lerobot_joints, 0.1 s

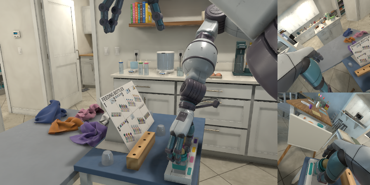R joints 138 26 -138 118 60 -15 44, 592 39 101, 0 -1 -100, 38 92 -1, 64, tips 21 16 153, 30 100 155, 6 100 155. L joints 121 46 -57 104 72 -104 49, 715 213 567, 0 0 -100, -100 0 0, 119, tips 22 14 152, 30 -130 154, 6 -130 154. Torso joints 463. Base. Camera 529 785 535, 29 -93 -25, -96 -29 -2
{"right_j1.pos": 138.1, "right_j2.pos": 25.6, "right_j3.pos": -137.6, "right_j4.pos": 117.6, "right_j5.pos": 60.2, "right_j6.pos": -15.2, "right_j7.pos": 44.0, "right_grip.pos": 54, "right_thumb_x.pos": 21.3, "right_thumb_y.pos": 15.9, "right_thumb_z.pos": 153.3, "right_index_x.pos": 30.2, "right_index_y.pos": 99.9, "right_index_z.pos": 155.0, "right_middle_x.pos": 5.9, "right_middle_y.pos": 100.0, "right_middle_z.pos": 155.1, "left_j1.pos": 121.3, "left_j2.pos": 46.3, "left_j3.pos": -56.5, "left_j4.pos": 103.7, "left_j5.pos": 72.0, "left_j6.pos": -104.5, "left_j7.pos": 49.1, "left_grip.pos": 100, "left_thumb_x.pos": 21.6, "left_thumb_y.pos": 13.5, "left_thumb_z.pos": 151.9, "left_index_x.pos": 29.9, "left_index_y.pos": -129.7, "left_index_z.pos": 153.6, "left_middle_x.pos": 5.8, "left_middle_y.pos": -130.2, "left_middle_z.pos": 154.5, "t1.pos": 462.6, "forward.pos": 0.0, "left.pos": 0.0, "turn_left.pos": 0.0}

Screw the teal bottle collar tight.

{"right_j1.pos": 139.4, "right_j2.pos": 24.6, "right_j3.pos": -139.5, "right_j4.pos": 116.8, "right_j5.pos": 62.7, "right_j6.pos": -11.8, "right_j7.pos": 41.3, "right_grip.pos": 54, "right_thumb_x.pos": 21.4, "right_thumb_y.pos": 16.0, "right_thumb_z.pos": 153.3, "right_index_x.pos": 30.2, "right_index_y.pos": 99.7, "right_index_z.pos": 155.0, "right_middle_x.pos": 5.9, "right_middle_y.pos": 100.6, "right_middle_z.pos": 155.0, "left_j1.pos": 121.4, "left_j2.pos": 46.1, "left_j3.pos": -56.5, "left_j4.pos": 103.7, "left_j5.pos": 71.9, "left_j6.pos": -104.5, "left_j7.pos": 49.2, "left_grip.pos": 100, "left_thumb_x.pos": 21.6, "left_thumb_y.pos": 13.5, "left_thumb_z.pos": 151.9, "left_index_x.pos": 29.9, "left_index_y.pos": -129.7, "left_index_z.pos": 153.6, "left_middle_x.pos": 5.8, "left_middle_y.pos": -130.2, "left_middle_z.pos": 154.5, "t1.pos": 462.9, "forward.pos": 0.2, "left.pos": 0.0, "turn_left.pos": 0.0}
